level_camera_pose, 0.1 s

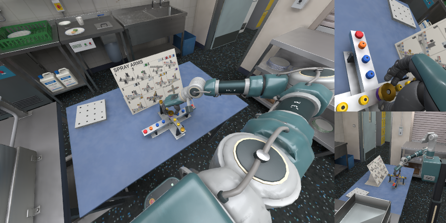R 19 524 365, 0 100 0, -98 0 19, 35, tips 15 22 124, 24 72 125, 6 71 125, -10 43 56, -22 42 51. Base. Head -35 54. Camera 649, 0 81 58, 100 0 0
R505631341500600500402500519035t500500500i500500500m500500500r500500500l500500500 B500500500 E500500

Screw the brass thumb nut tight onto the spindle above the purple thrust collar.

R505631341500600500402500519040t500497500i500502500m500503500r500498505l501498504
